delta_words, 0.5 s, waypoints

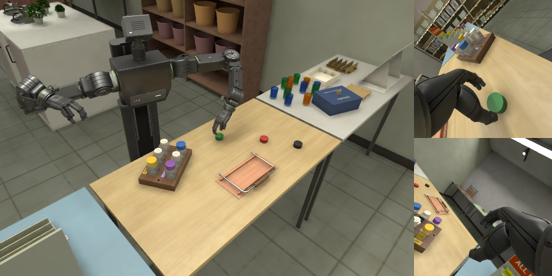R -470 616 894, 47 87 -18, 81 -50 -31, 55, tips 12 6 104, 20 73 105, 5 73 105, -8 34 55, -18 33 50. L 87 911 1243, 0 100 0, 68 0 73, 59, tips 13 -3 104, 20 -75 105, 5 -75 105, -8 -34 56, -18 -33 50. Base. Camera 970, 1 61 79, 100 -2 0

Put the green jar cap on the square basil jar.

R right 0 tipaway 0 close 1t500500500i500500500m500501500r500500499l500500500 L left 1 down 36 near 1 tipaway 0 close 22t500489500i500510500m500509500r500500499l501500500 B500500500
